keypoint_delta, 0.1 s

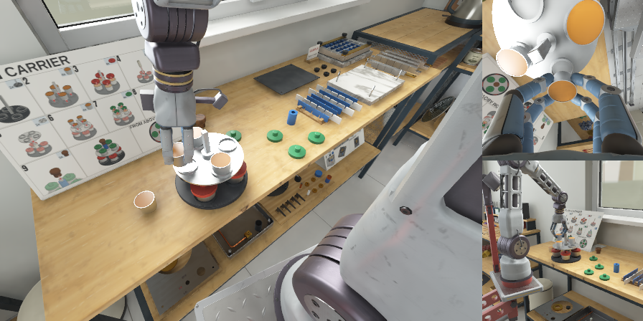R -134 315 312, -17 98 -4, 25 0 -97, 25, tips 19 -20 146, 18 20 146, -18 20 146, -18 -21 147. Base. Camera 462, 0 74 67, 100 0 0

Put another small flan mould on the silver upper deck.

R500502500504499486496499514t500512496i501483494m501485495r501517494 B500500500
